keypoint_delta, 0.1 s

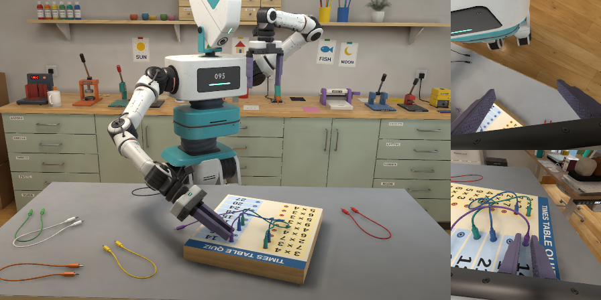R 11 585 1058, 80 53 -29, -34 0 -94, 20. L 156 247 1650, 0 100 0, 85 0 53, 128. Base. Camera 660, 0 30 95, 100 -1 0

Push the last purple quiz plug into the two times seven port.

R485485504 L500500500 B500500500
